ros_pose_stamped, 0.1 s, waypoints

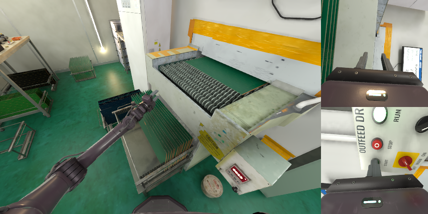R 456 -790 1348, 61 -79 5, -9 -13 -99, 0. L 722 5 867, 82 -56 5, -3 5 100, 40. Base. Head -2 44. Camera 136 -5 1320, 71 -2 -70, -3 -100 0
right_pose: {position: {x: 0.4562, y: -0.7897, z: 1.3483}, orientation: {x: -0.271, y: 0.633, z: -0.702, w: 0.179}}
right_gripper: {position: 0.0000}
left_pose: {position: {x: 0.7224, y: 0.0046, z: 0.8669}, orientation: {x: 0.604, y: 0.329, z: 0.329, w: 0.647}}
left_gripper: {position: 0.0404}
base: {forward: 0.0000, left: 0.0000, turn_left: 0.000}
head: {pan: -0.030, tilt: 0.771}

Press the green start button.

right_pose: {position: {x: 0.4494, y: -0.7830, z: 1.3477}, orientation: {x: -0.270, y: 0.636, z: -0.700, w: 0.181}}
left_pose: {position: {x: 0.7228, y: 0.0042, z: 0.8667}, orientation: {x: 0.601, y: 0.329, z: 0.331, w: 0.649}}
base: {forward: -0.0002, left: 0.0002, turn_left: 0.000}
head: {pan: -0.031, tilt: 0.764}
